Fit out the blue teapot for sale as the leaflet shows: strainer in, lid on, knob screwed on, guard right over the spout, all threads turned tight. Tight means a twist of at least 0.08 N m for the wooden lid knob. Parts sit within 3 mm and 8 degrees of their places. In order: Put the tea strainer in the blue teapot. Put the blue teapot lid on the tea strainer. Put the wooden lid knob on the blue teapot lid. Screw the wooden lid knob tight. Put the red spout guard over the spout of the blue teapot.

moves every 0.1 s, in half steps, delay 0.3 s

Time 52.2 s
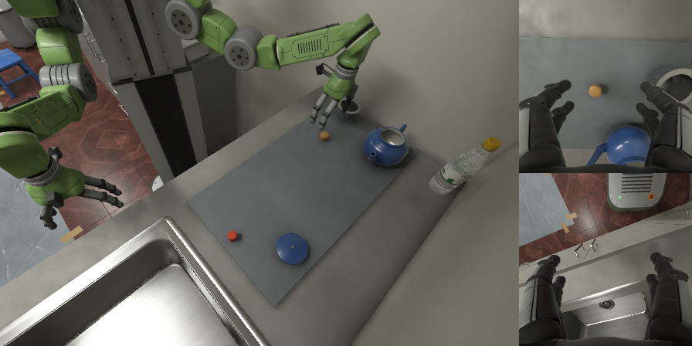C556 R400644317500600500591500541126t518426647i518574647m482574647r482426647e382608387 L564639405500600500566500575100t518558647i518442647m482442647r482558647e493600426

L572502566501420497500
L558502554501442497500
L532500531501468497500
hold
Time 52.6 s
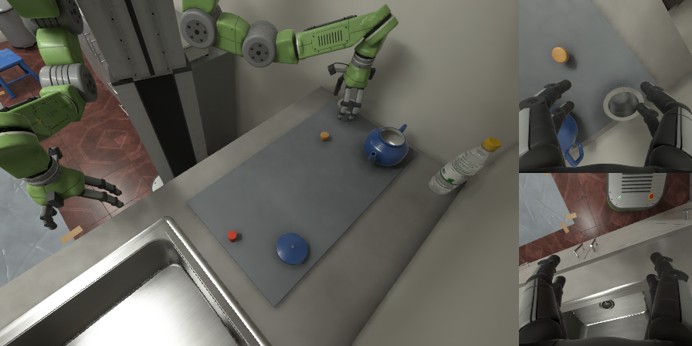C556 R400644317500600500591500541126t518426647i518574647m482574647r482426647e382609387 L579639419499600500496500600100t518558647i518442647m482442647r482558647e506597428

hold
L495496498499500498500
L498498501
hold
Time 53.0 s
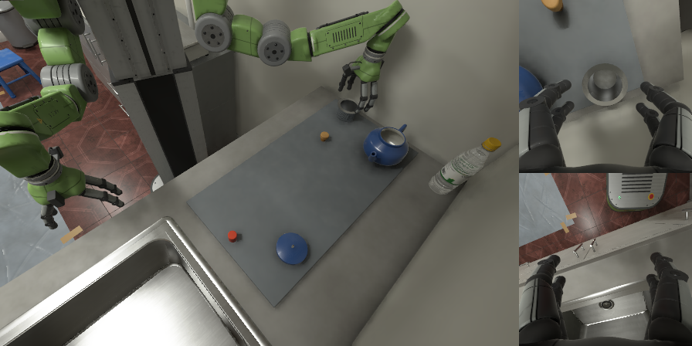C556 R400644317500600500591500541126t518426647i518574647m482574647r482426647e382609387 L588640426500600500469500595100t518558647i518442647m482442647r482558647e513598430

R499498498 L498504501t500496500i500503500m500503500r500497500
R497498475 L496526500t500491500i500508500m500508500r500492500
R493498448e508482456 L495548498t500488500i500512500m500512500r500488500
R487496420e510470436 L494548496i500512500m500512500r500488500
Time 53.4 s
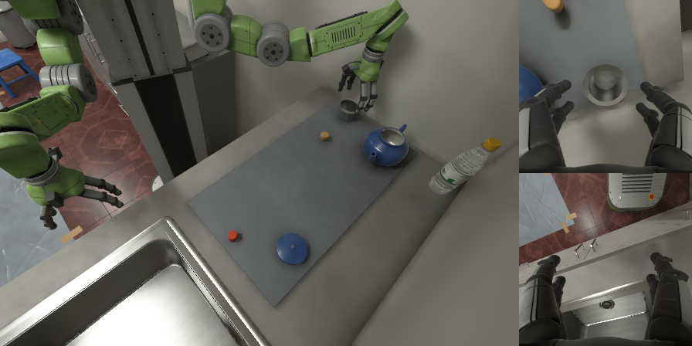C556 R400644317500600500591500541126t518426647i518574647m482574647r482426647e382609386 L588640426500600500469500595100t518558647i518442647m482442647r482558647e513598430

R478492411e508470428 L497536497t500495500i500512500m500512500r500488500
R462490447e498474461 L496520500t500497500i500512500m500512500r500488500e496512500
R452490491e490484502 Lt500495500i500511500m500511500r500489500e500508500
R463492511e492494515 Lt500493500i500505500m500505500r500495500
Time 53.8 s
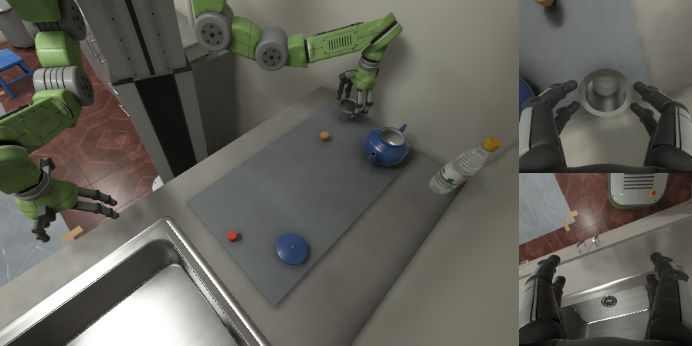C556 R399644307500600501591500541126t518426647i518574647m482574647r482426647e384605378 L587648426500600500469500595078t518547647i518453647m482453647r482547647e512602430

R485496509e497498508 Lt500491500i500504500m500503500r500496500e500504500
Lt500499500m500503500
Lt500498499i500510498m500510498r500491498
Lt500494499i500516497m500516497r500487497
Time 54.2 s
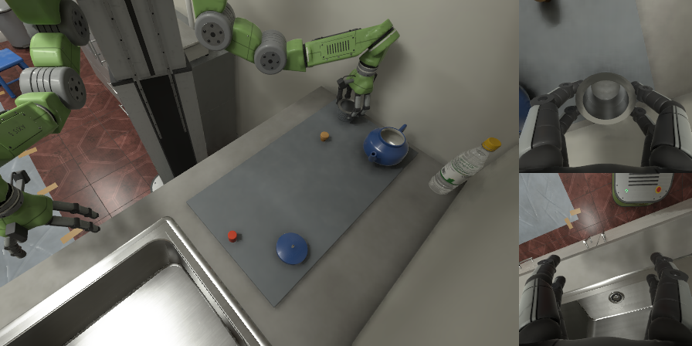C556 R392642301500600500591500541126t518426647i518574647m482574647r482426647e383601374 L587650425500600500469500595060t518541647i518464647m482465647r482535647e512604430

Lt500492499r500486497
Li500513498m500513498
Li500512498
hold
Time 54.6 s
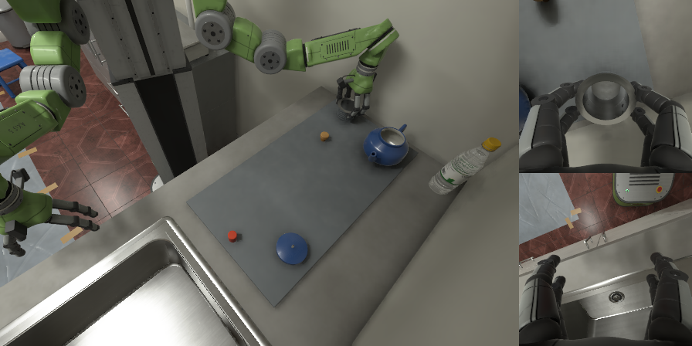C556 R392642301500600500591500541126t518426647i518574647m482574647r482426647e383601374 L587651425500600500469500595057t518540647i518467646m482467646r482534646e512605430

hold
hold
hold
hold
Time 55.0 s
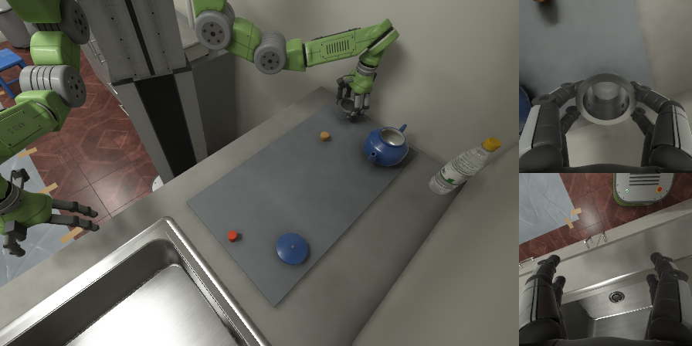C556 R392642301500600500591500541126t518426647i518574647m482574647r482426647e383601374 L587650425500600500469500595056t519539646i518467646m482467646r482534646e512605430

hold
hold
hold
R496500502 L496496502
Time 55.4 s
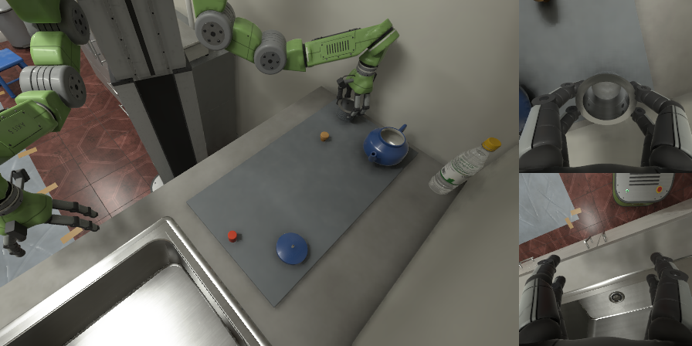C556 R392642301500600500591500541126t518426647i518574647m482574647r482426647e383601374 L587650425500600500469500595056t519539646i518467646m482467646r482534646e512605430

R495500503 L496496502
hold
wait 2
L501468493
L508438479
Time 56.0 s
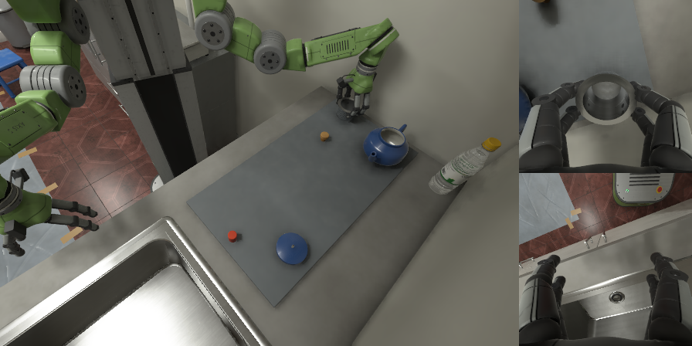C556 R391642301500600500591500541126t518426647i518574647m482574647r482426647e383601374 L587650425500600500469500595056t519539646i518467646m482467646r482534646e512605430

L519416456
L529408434
L538414416
L542428405
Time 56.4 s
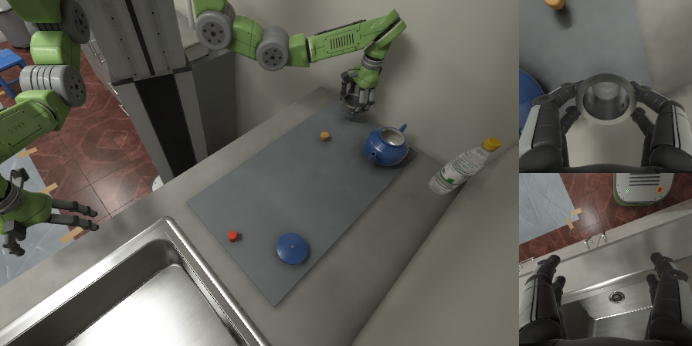C556 R391642301500600500591500541126t518426647i518574647m482574647r482426647e383601374 L588642422500600500469500595056t519539646i518467646m482467646r482534646e513601429

L548446398
R498498501 L549462396
L544486400
L539504413
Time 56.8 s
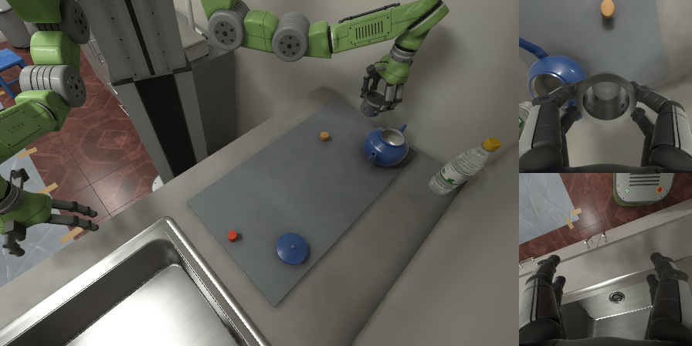C556 R391642301500600500591500541126t518426647i518574647m482574647r482426647e383601374 L597625403500600500469500595056t519539646i518467646m482467646r482534646e524588421

L524510443
L510508473
L501504493
hold
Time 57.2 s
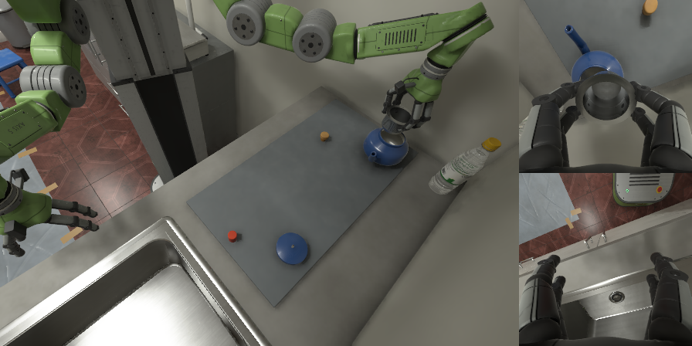C556 R392642301500600500591500541126t518426647i518574647m482574647r482426647e383601374 L607623383499600501469499595056t519539646i518467646m482467646r482534646e537580409

hold
hold
hold
hold
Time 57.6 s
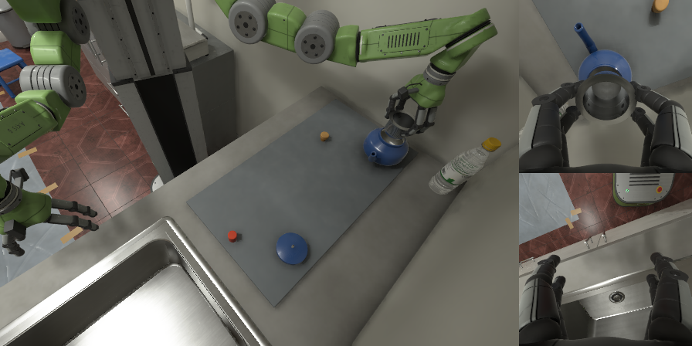C556 R391642301500600500591500541126t518426647i518574647m482574647r482426647e383601374 L608624381500600500469500595056t519539646i518467646m482467646r482534646e538580407

L496506500498500496500
L496516500498500492500
L496526502
L498532501
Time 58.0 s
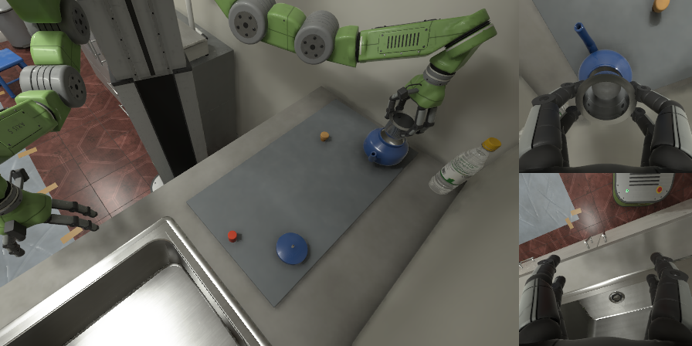C556 R392642301500600500591500541126t518426647i518574647m482574647r482426647e383601374 L608625381501600499469501595056t519539646i518467646m482467646r482534646e537581408

L498532501
L497526499
L496514502
hold
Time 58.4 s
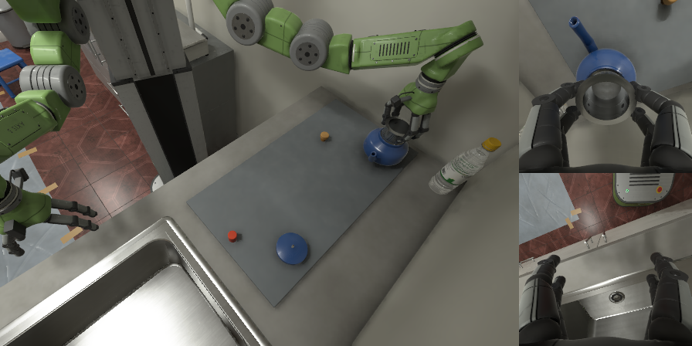C556 R391642301500600500591500541126t518426647i518574647m482574647r482426647e383601374 L608631381503600499469502595056t519539646i518467646m482467646r482534646e536585408

hold
hold
Lt500495500i500509499m500510498r500490499
L498500501t500498500i500503500m500503500r500496500
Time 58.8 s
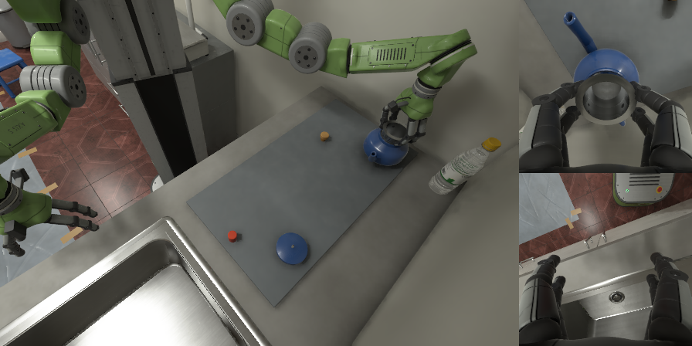C556 R392642301500600500591500541126t518426647i518574647m482574647r482426647e383601374 L608634381503600499469502595056t519539646i518467646m482467646r482534646e535587408

Lt500501500i500499500m500499500r500501500
Lt500501500i500499500m500499500r500501500
Lt500502500i500499500m500499500r500502500
L496498502t500502500i500498500m500498500r500502500
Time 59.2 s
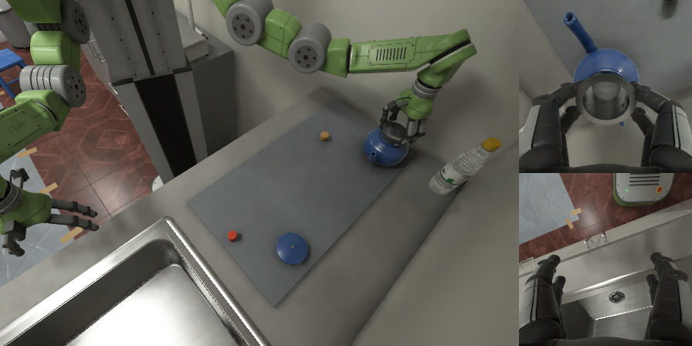C556 R391642301500600500591500541126t518426647i518574647m482574647r482426647e383601374 L608634381503600499469502595058t519540647i518466646m482466647r482534646e535587408

L496500502t500506500i500493500m500493500r500508500
Lt500511500i500486500m500485500r500516500
L496502502t500511500i500485500m500485500r500517500
L498502501t500505500r500510500
L496504502r500503500
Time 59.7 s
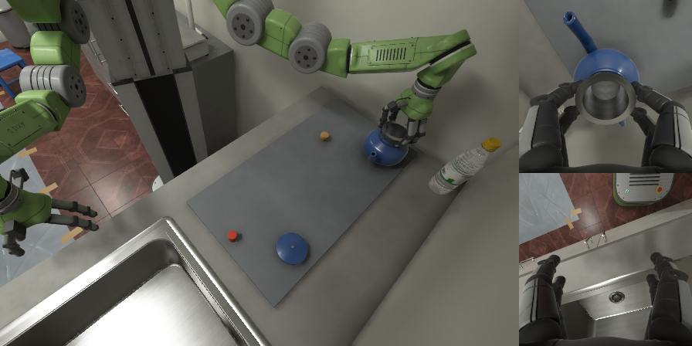C556 R391642301500600500591500541126t518426647i518574647m482574647r482426647e383601374 L608635381503600499469502595068t519545647i518461647m482461647r482540646e535588408

Lt500499500
L496492500
L497484499
L498472501
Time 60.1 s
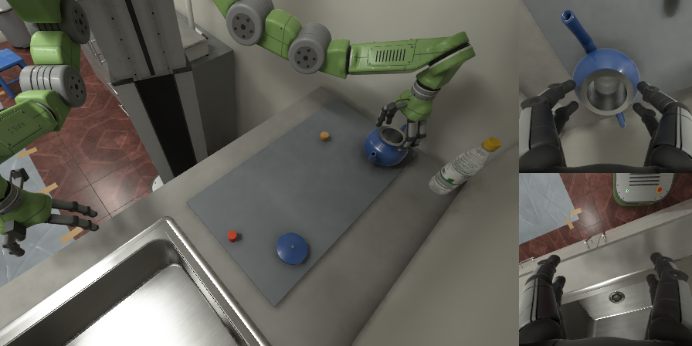C556 R392642301500600500591500541126t518426647i518574647m482574647r482426647e383601374 L608636381503600499469502595088t519553647i518448647m482449647r482553647e535588408

L496464502
L496472502
hold
hold
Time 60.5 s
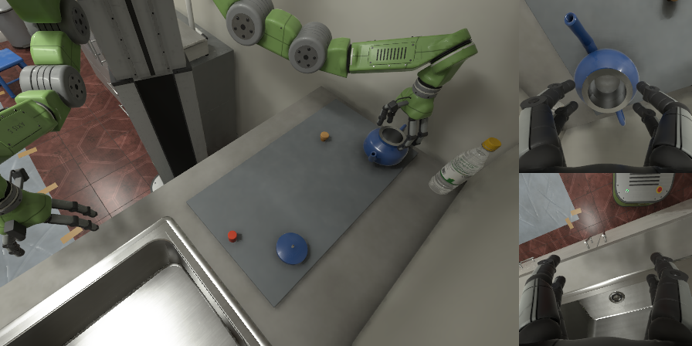C556 R391642301500600500591500541126t518426647i518574647m482574647r482426647e383601374 L608633381503600499469502595088t519552647i518448647m482448647r482553647e536587408

hold
L475500479t500505500i500494500m500494500r500505500
L449500453t500507500i500492500m500492500r500507500
L426504431
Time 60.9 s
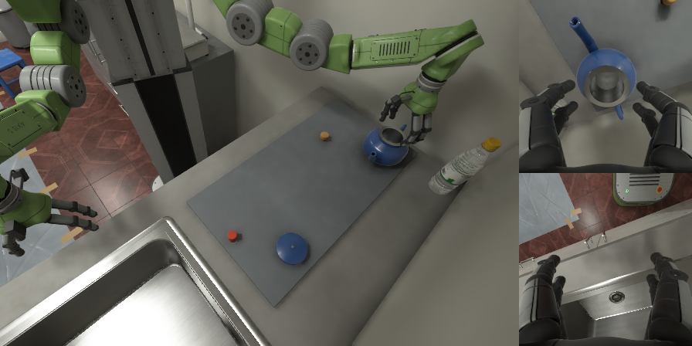C556 R391642301500600500591500541126t518426647i518574647m482574647r482426647e383601374 L608630381503600499469502595088t519552647i518448647m482448647r482553647e536585408

L412508415501500502500i500497500
L405512410
L408514411
L409516412499500503500
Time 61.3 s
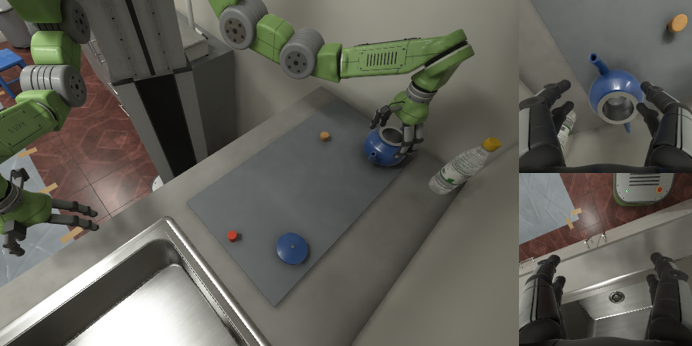C556 R391642301500600500591500541126t518426647i518574647m482574647r482426647e383601374 L595631367503600499469502595102t519559647i518441647m482441647r482559647e527591402

L409518412
L409520412
L410518410499500503500
L410518412
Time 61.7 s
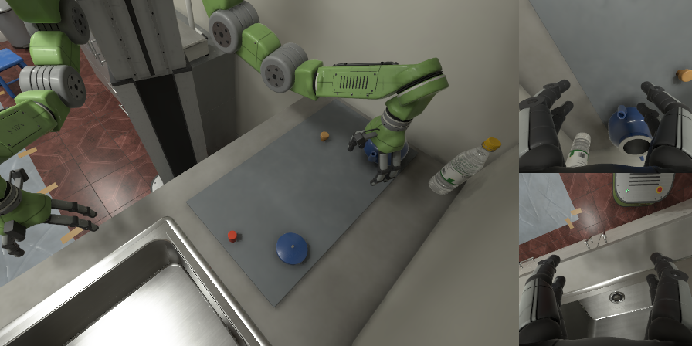C556 R391642301500600500591500541126t518426647i518574647m482574647r482426647e383601374 L575635347503600500469501595102t519559647i518441647m482441647r482559647e517596394

L409518412501500502500
L409520412
L410518412
L411518413
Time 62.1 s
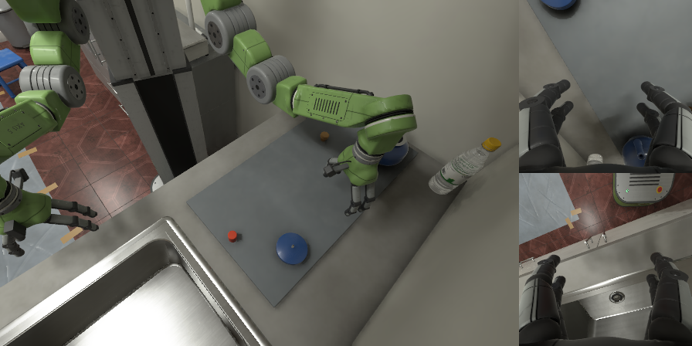C556 R391642301500600500591500541126t518426647i518574647m482574647r482426647e383601374 L556639327501600501468500595103t519559647i518441647m482441647r482559647e508598385

L412518415497502503500
L424514427
L442510446
L467504471
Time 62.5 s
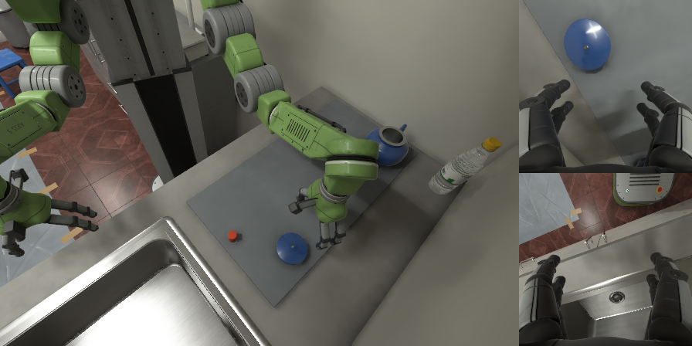C556 R391642301500600500591500541126t518426647i518574647m482574647r482426647e383601375 L536644307500600501469499595103t519559647i518441647m482441647r482559647e501596374

hold
L502498504
hold
hold
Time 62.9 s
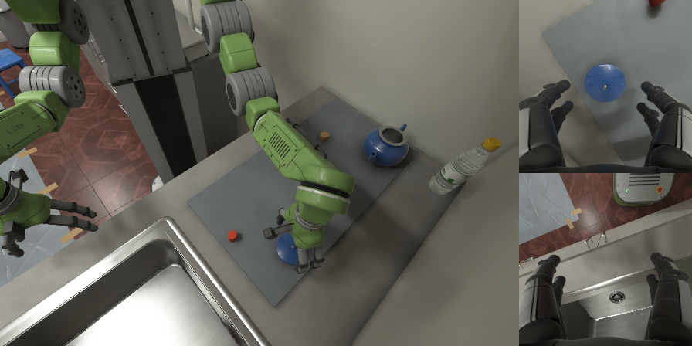C556 R391642300500600500591500541126t518426647i518574647m482574647r482426647e383601375 L528645299500600501469499595103t519559647i518441647m482441647r482559647e498594370

hold
hold
hold
hold
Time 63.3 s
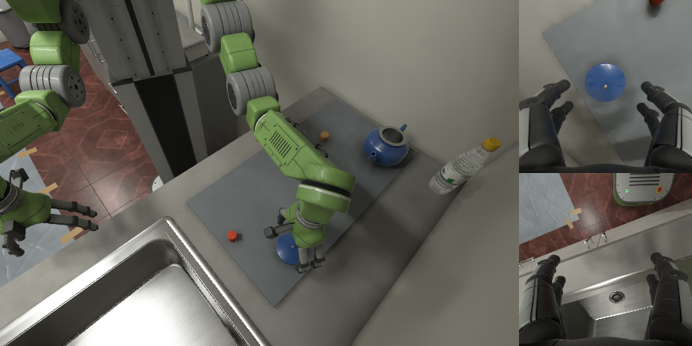C556 R391642301500600500591500541126t518426647i518574647m482574647r482426647e383601375 L529645300500600500469500595103t519559647i518441647m482441647r482559647e498594370

L502498504
hold
hold
hold
L496526502t500492500i500505500m500505500r500495500
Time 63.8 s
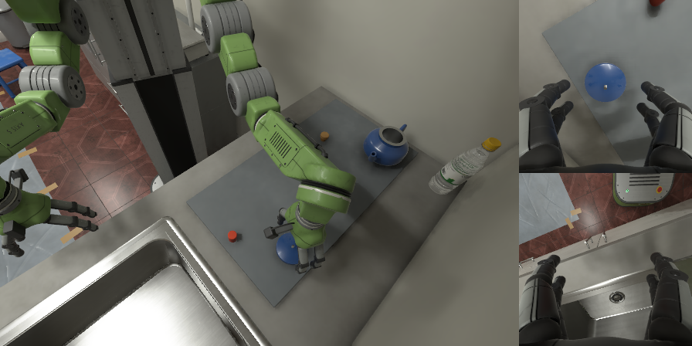C556 R391642301500600500591500541126t518426647i518574647m482574647r482426647e383601375 L529646299500600500469500595103t519559647i518441647m482441647r482559647e498594370

L495552503t500487500i500511500m500511500r500489500
L496554502t500488500i500512500m500511500r500488500
L498538501i500512500m500511500r500488500
L499520503i500511500m500511500r500489500
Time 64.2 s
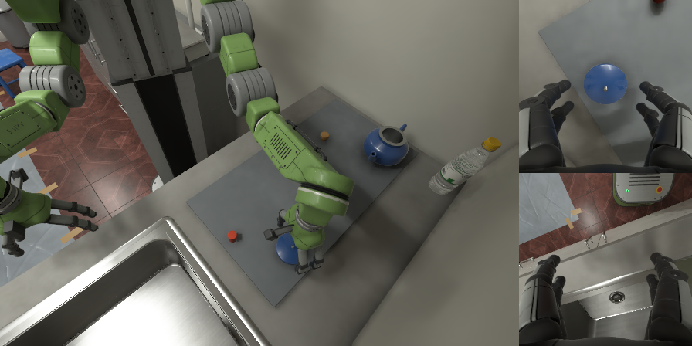C556 R391642301500600500591500541126t518426647i518574647m482574647r482426647e383601375 L528651300500600500469499595090t519552647i518445647m482445647r482555647e498595370

Lt500498500i500505500m500505500r500495500
Lt500495500i500501500m500505500r500495500
Lt500504500i500502500m500502500r500498500
Lt500501500i500508499m500508499r500492499
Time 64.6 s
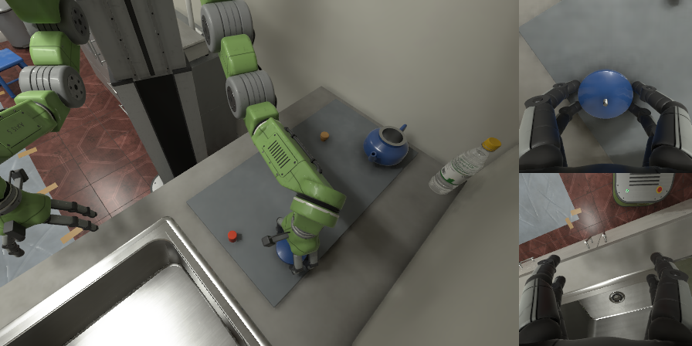C556 R391642301500600500591500541126t518426647i518574647m482574647r482426647e383601375 L528657299500600500469500595073t519546647i518457647m482457647r482543647e498596370

Lt500497500i500514499m500513499r500487499
Lt500493499i500515498m500514498r500485498
hold
Lr500484498
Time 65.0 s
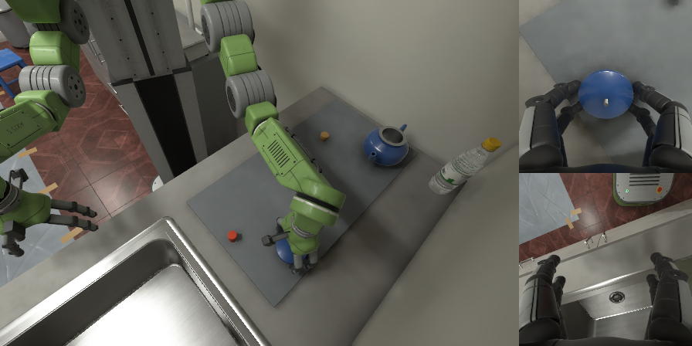C556 R391642301500600500591500541126t518426647i518574647m482574647r482426647e383601375 L528657299500600500469500595070t519545647i518459646m482460647r482542647e498596370

Lt500495500i500513499
hold
Lr500485498
hold
Lr500484498
L503494505
L515478517
L532460536
L553446557
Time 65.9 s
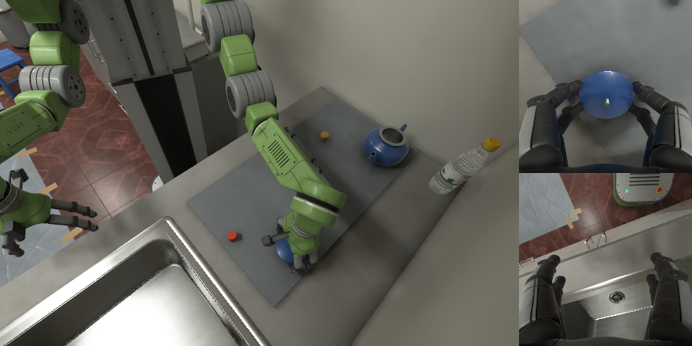C556 R391642301500600500591500541126t518426647i518574647m482574647r482426647e383601375 L528657299500600500469500595069t519545646i518460646m482461646r482542647e498596371

L569442574
L578446583
L582452586
L582456586
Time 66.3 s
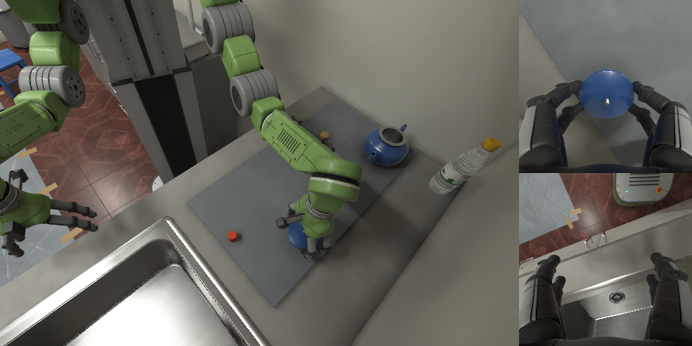C556 R391642301500600500591500541126t518426647i518574647m482574647r482426647e383601375 L537648308500600499469501595069t519545647i518460646m482461646r482542647e500598375

L582460586
L584462587
L585464588
L583470589
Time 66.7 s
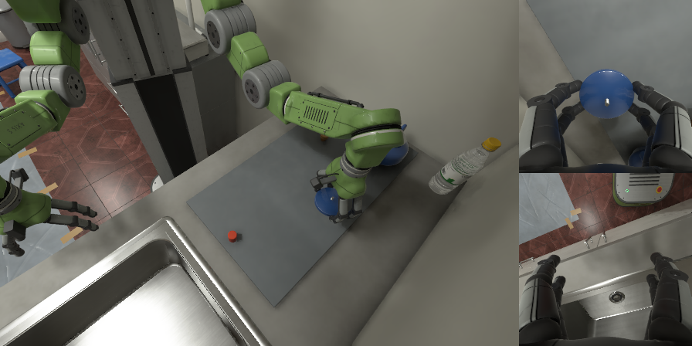C556 R391642301500600500591500541126t518426647i518574647m482574647r482426647e383601374 L557637328500600499469501595069t519545647i518460646m482461646r482542647e510598386

L583472589
L585474588
L585478588
L584484591
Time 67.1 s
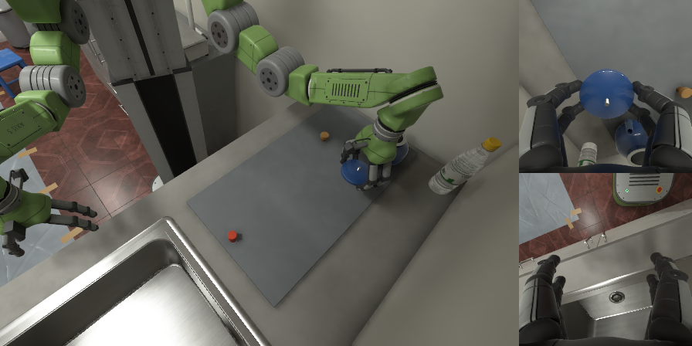C556 R391642301500600500591500541126t518426647i518574647m482574647r482426647e383601374 L575631347499600499469500595069t519545647i518460646m482461646r482542647e519593394

L583488589
L583494587
L578502583
L559506565
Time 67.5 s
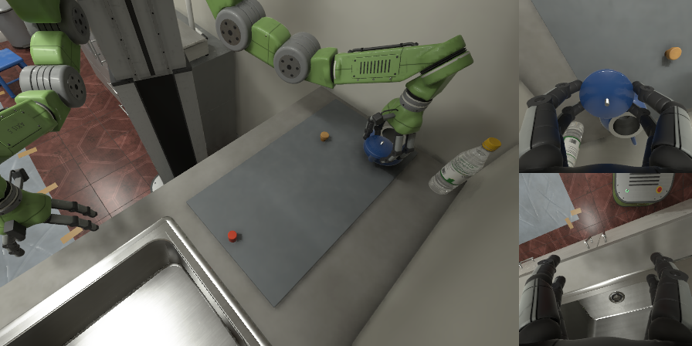C556 R391642301500600500591500541126t518426647i518574647m482574647r482426647e383601374 L592628364499600500469500595069t519545647i518460646m482461646r482542647e527589399

L537506542
L516502521
L503498505
hold
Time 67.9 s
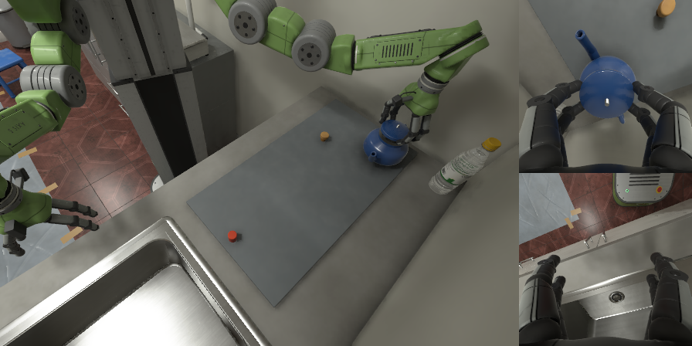C556 R392642301500600500591500541126t518426647i518574647m482574647r482426647e383601374 L608629381499600500469500595069t519545647i518460646m482461646r482542647e538584407

L496498500501498497500
hold
hold
hold
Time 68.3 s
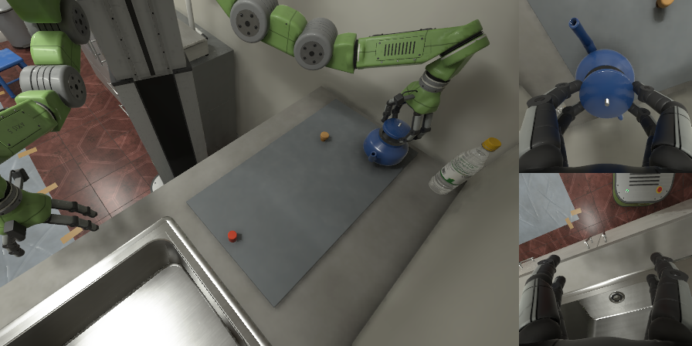C556 R391642301500600500591500541126t518426647i518574647m482574647r482426647e383601374 L609629381500600500469500595069t519545647i518460646m482461646r482542647e538585407

hold
L496496500
L493494499
hold
hold
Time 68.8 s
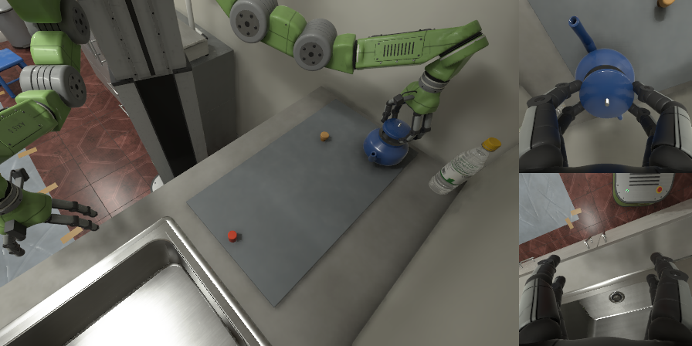C556 R392642301500600500591500541126t518426647i518574647m482574647r482426647e383601374 L609630381500600500468500595069t519545647i518460646m482461646r482542647e538585407

hold
L497508499
L498520496
L499522498
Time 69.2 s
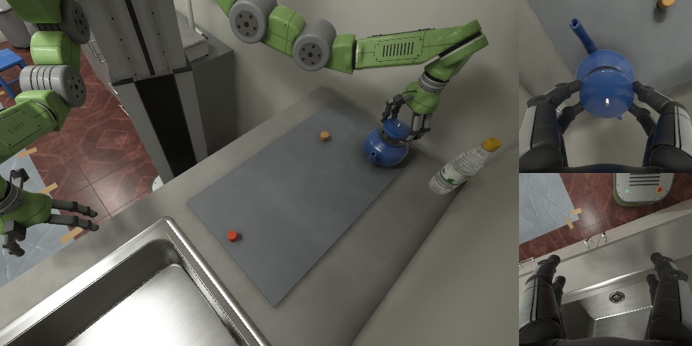C556 R391642301500600500591500541126t518426647i518574647m482574647r482426647e383601374 L608629381500600500468500595069t519545647i518460646m482461646r482542647e538585407

L498520501
L496514502
L496510502
hold
